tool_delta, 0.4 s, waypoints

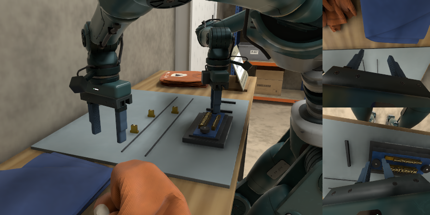R 166 297 824, 0 100 0, 1 0 -100, 31. L -121 265 574, 0 100 0, -82 0 58, 68. Base. Camera 355, 0 34 94, 100 1 0

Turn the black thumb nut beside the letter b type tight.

R488467439500500500500 B500500500
